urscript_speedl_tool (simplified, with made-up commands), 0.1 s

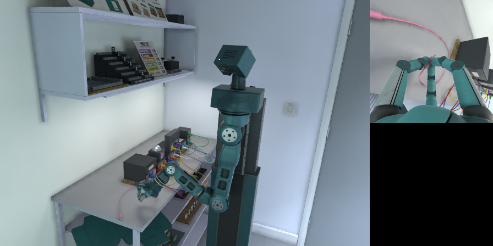R -197 763 1199, -59 64 49, 31 -38 87, 7, tips 0 -12 152, 8 4 150, -12 7 153. Base. Camera 1671, 1 30 95, 100 -4 0

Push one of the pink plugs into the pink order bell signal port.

speedl(in_tool([-0.055, 0.129, 0.081, 0.00, 0.00, 0.00]), a=5)
rq_move(255)
set_thumb([0.000, 0.000, 0.000])
set_index([0.000, 0.000, 0.000])
set_middle([0.000, 0.000, 0.000])
set_base([0.000, 0.000, 0.00])
